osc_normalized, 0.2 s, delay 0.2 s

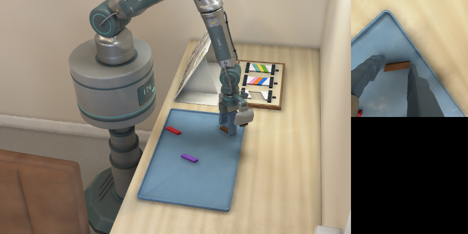R 548 -53 811, 7 -8 -99, 72 -68 11, 62. Base. Camera 958 -1368 1992, -35 70 -63, 91 41 -5

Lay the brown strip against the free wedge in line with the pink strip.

[0.000, 0.001, -0.013, 0.000, 0.000, 0.000, -0.37, 0.000, 0.000, 0.000]
